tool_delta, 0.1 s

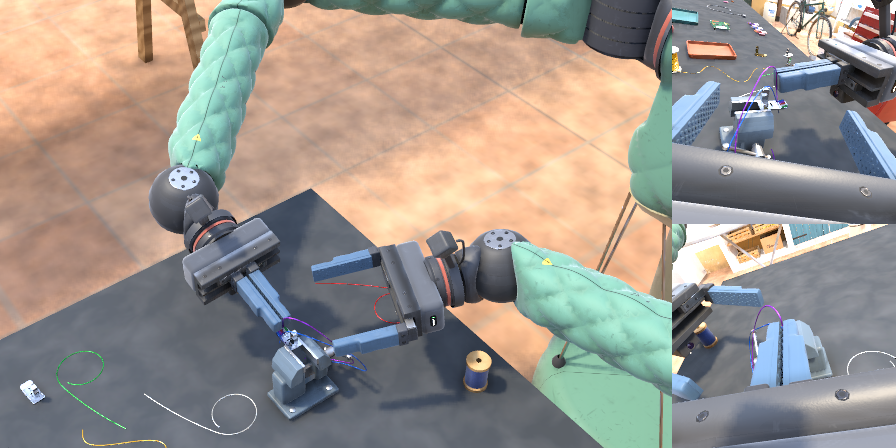R -71 823 723, 60 19 -78, -80 8 -59, 2. L -6 820 736, -97 11 -22, -22 0 98, 110. Camera 1724, 0 68 73, 100 0 0

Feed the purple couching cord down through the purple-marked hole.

R496499500500500500504 L500500500
